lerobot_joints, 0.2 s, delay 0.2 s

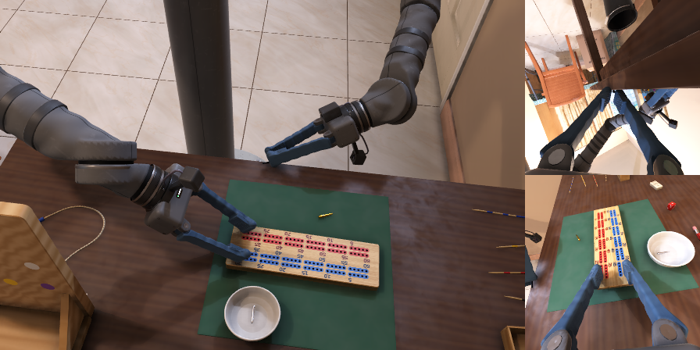R joints 60 34 -86 82 105 -33 150, 613 -17 35, 29 72 -63, 93 -37 0, 39. L joints 16 45 -45 94 -74 56 -136, 429 84 11, 8 -94 -32, 89 -7 45, 6. Camera 1011 -86 715, -60 15 -78, 22 97 2
{"right_j1.pos": 59.7, "right_j2.pos": 34.2, "right_j3.pos": -85.7, "right_j4.pos": 82.3, "right_j5.pos": 104.7, "right_j6.pos": -32.6, "right_j7.pos": 150.1, "right_grip.pos": 32, "left_j1.pos": 15.7, "left_j2.pos": 44.5, "left_j3.pos": -45.4, "left_j4.pos": 93.7, "left_j5.pos": -73.9, "left_j6.pos": 56.4, "left_j7.pos": -135.7, "left_grip.pos": 5}

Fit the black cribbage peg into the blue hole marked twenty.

{"right_j1.pos": 59.1, "right_j2.pos": 33.7, "right_j3.pos": -85.9, "right_j4.pos": 81.3, "right_j5.pos": 104.7, "right_j6.pos": -32.7, "right_j7.pos": 149.5, "right_grip.pos": 32, "left_j1.pos": 12.1, "left_j2.pos": 43.6, "left_j3.pos": -42.6, "left_j4.pos": 94.1, "left_j5.pos": -72.9, "left_j6.pos": 53.8, "left_j7.pos": -145.9, "left_grip.pos": 6}
